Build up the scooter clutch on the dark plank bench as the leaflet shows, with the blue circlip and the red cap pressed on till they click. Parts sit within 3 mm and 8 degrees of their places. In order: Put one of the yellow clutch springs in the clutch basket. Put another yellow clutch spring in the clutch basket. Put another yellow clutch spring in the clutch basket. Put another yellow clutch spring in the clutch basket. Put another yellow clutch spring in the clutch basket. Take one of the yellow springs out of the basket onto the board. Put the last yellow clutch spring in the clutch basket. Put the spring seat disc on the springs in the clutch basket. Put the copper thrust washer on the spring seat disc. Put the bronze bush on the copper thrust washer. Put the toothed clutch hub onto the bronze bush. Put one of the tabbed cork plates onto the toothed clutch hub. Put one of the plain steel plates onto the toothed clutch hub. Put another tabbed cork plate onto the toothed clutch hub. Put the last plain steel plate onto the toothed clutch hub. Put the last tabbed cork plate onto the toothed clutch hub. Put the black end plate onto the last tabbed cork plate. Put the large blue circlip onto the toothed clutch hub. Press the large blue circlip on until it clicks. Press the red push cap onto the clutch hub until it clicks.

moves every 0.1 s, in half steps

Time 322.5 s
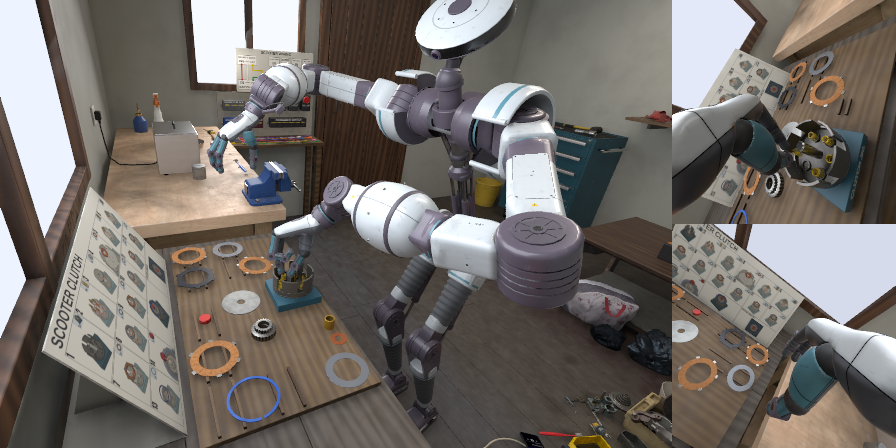C526 R427590531500600500415500447086t522505653i530611655m506612654e481531657 L477633453486596475597508477000t522455653i524429655m509446592e581566369

L500522500
L497520499
L497518499
L498516501e497504503
L500510500
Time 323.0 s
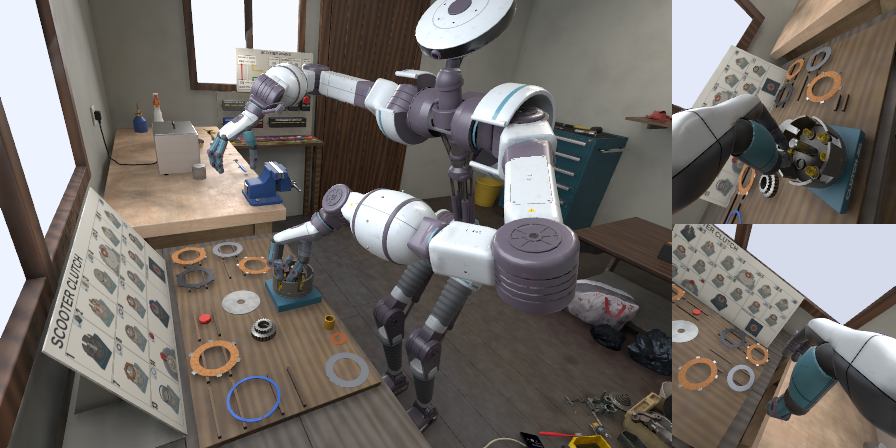C526 R427590531500600500415500447086t522505653i530611655m506612654e481531657 L477638452487596475597508477000t522455653i524429655m509446592e581569370

L500504500
hold
hold
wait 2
L497502499
L497504499
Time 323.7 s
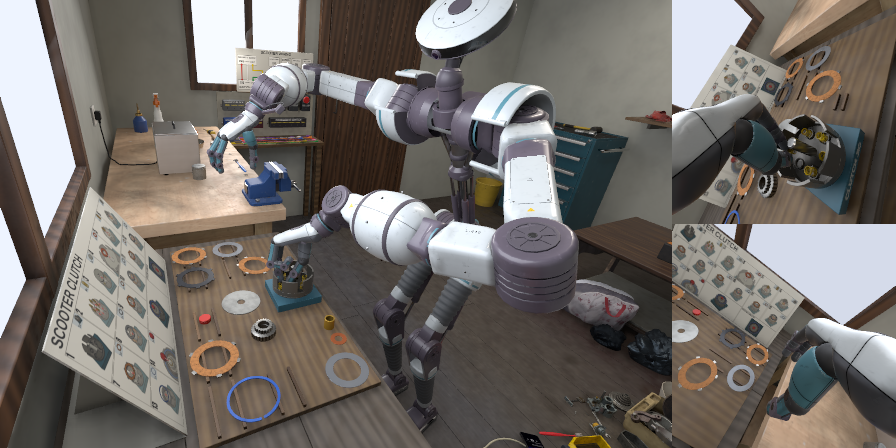C526 R427590531500600500415500447086t522505653i530611655m506612654e481531657 L476638452486596475597508477000t522455653i524429655m509446592e581569370

hold
L500502500
L500502500
L500504500
L500500500
hold
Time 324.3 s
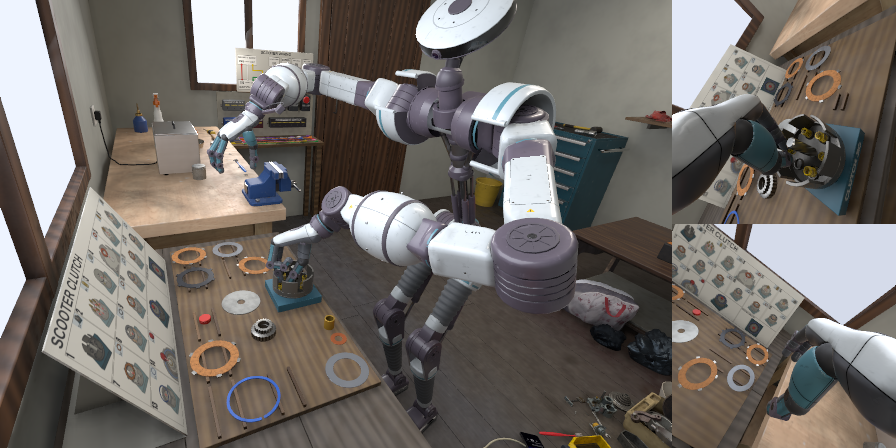C526 R428590531500600500415500447086t522505653i530611655m506612654e481531657 L476639452486596475597508477000t522455653i524429655m509446592e581569370

hold
hold
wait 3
L500502500500498500500
L502502499
L504502499
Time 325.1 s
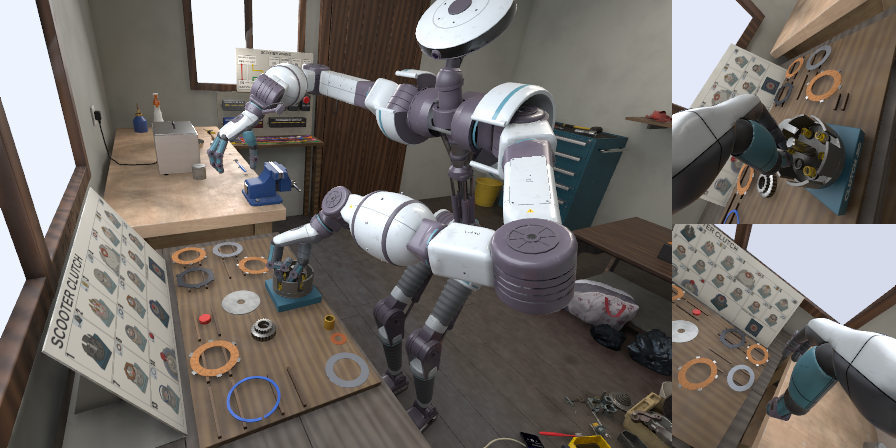C526 R427590531500600500415500447086t522505653i530611655m506612654e481531657 L476639452486596475597508478000t522455653i524429655m509446592e581570370

L503502497
L503502497
L505502496
L505502496
hold
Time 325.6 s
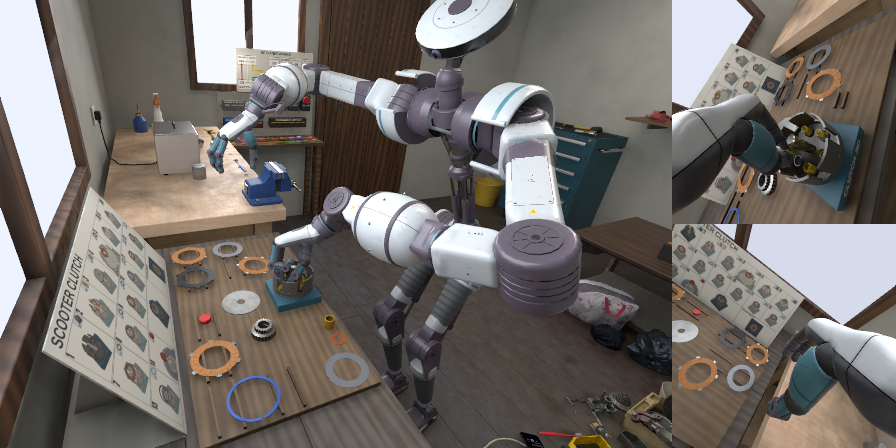C526 R428590531500600500415500447086t522505653i530611655m506612654e481531657 L477639452486596475597508478000t522455653i524429655m509446592e583570370

hold
hold
hold
hold
hold
L502502499i500501500
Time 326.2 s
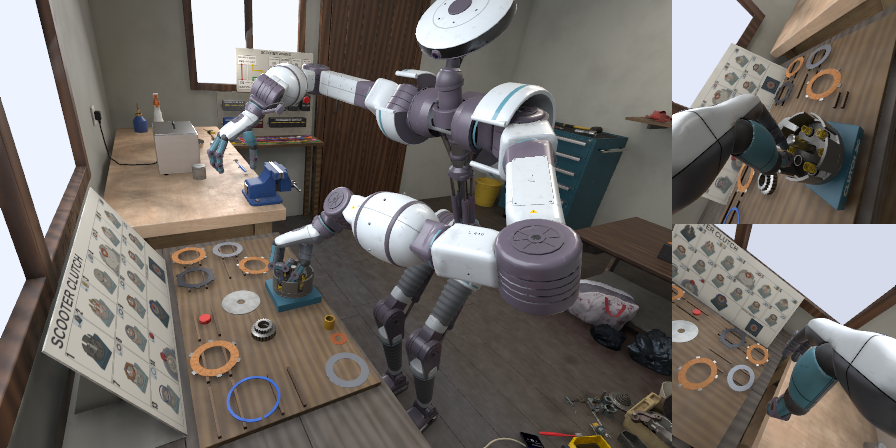C526 R428590531500600500415500447086t522505653i530611655m506612654e481531657 L477639452486596475597508478000t522455653i524429655m509446592e583570370

hold
L504502499
L506502498i500501500
L506502498
L506502498
